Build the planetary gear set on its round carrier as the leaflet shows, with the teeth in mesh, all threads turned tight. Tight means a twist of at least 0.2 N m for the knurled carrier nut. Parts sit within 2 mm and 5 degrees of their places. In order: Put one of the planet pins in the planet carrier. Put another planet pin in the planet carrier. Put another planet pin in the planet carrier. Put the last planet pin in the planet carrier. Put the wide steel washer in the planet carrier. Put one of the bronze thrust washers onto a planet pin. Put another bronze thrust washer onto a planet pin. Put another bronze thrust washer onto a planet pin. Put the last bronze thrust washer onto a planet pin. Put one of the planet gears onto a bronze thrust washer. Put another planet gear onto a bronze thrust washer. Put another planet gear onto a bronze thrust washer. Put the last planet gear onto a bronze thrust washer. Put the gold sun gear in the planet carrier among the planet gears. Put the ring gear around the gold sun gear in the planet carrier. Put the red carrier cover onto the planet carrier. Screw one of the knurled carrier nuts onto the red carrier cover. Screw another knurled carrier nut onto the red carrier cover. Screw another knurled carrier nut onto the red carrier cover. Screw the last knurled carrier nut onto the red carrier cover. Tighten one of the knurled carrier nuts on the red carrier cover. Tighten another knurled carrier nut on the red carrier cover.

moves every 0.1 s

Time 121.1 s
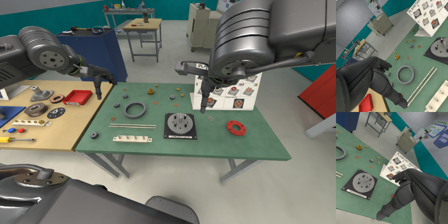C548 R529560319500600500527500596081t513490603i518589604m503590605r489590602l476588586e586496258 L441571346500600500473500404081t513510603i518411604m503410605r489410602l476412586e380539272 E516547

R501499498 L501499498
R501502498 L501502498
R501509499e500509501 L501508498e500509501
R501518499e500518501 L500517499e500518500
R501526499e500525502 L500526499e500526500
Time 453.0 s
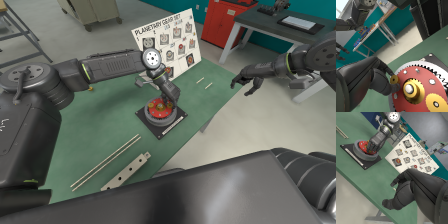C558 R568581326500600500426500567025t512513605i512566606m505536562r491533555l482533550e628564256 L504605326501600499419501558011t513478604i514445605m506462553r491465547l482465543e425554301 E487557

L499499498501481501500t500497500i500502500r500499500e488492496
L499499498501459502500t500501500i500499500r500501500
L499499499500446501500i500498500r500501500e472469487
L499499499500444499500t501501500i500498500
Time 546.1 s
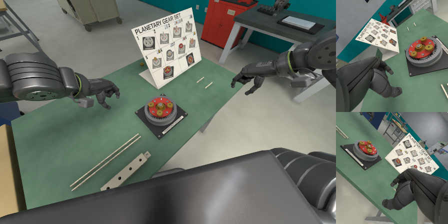C558 R568579327499600500426499567025t512513605i512566606m505536562r491533555l482533550e628563257 L449585315500600500462500407025t513487605i513434605m505463562r492466555l482467550e382524252 E487557

L444494469
L444494470
L445493470
L445494470
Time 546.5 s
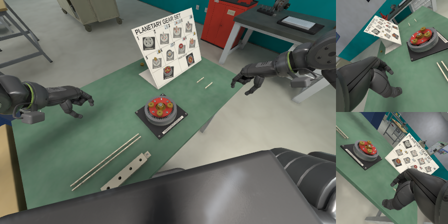C558 R568580327499600500426499567025t512513605i512566606m505536562r491533555l482533550e628563257 L429583305500600500462500407025t513487605i513434605m505463562r492466555l482467550e373543228 E487557

L445493470
L445494470
L447494471
L454495475e510525466
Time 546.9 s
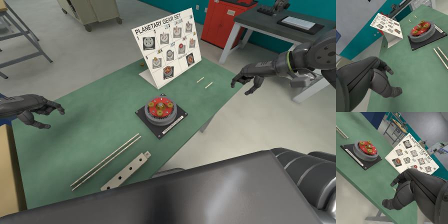C558 R568579327500600500426499567025t512513605i512566606m505536562r491533555l482533550e628563257 L410581295500600500462500407025t513487605i513434605m505463562r492466555l482467550e375561210 E487557

L464495481e508511475
L477497487e505503483
L488497493
hold
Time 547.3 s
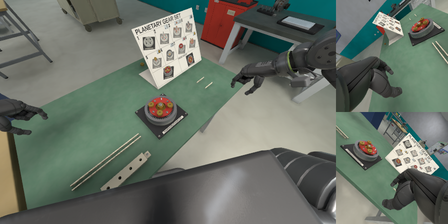C558 R568579327500600500426500567025t512513605i512566606m505536562r491533555l482533550e628563258 L402579290500600500462500407025t513487605i513434605m505463562r492466555l482467550e377564203 E487557

hold
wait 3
L501500500
hold
hold
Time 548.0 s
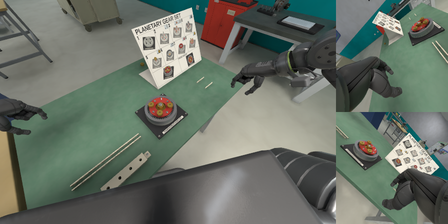C558 R568579327500600500426500567025t512513605i512566606m505536562r491533555l482533550e628563257 L402579291499600500462500408025t513487605i513434605m505463562r492466555l482467550e377563203 E487557

hold
B501499500
B505495496
L501499500 B512486490
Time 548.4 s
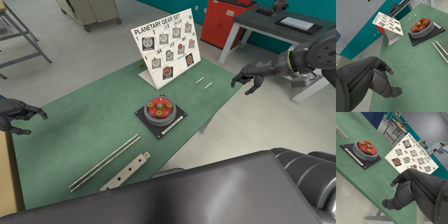C558 R568579327500600501426499567025t512513605i512566606m505536562r491533555l482533550e628563258 L403580291500600500462500408025t513487605i513434605m505463562r492466555l482467550e378563203 E488557

B521476482
B529467476
B535460471
B539455468
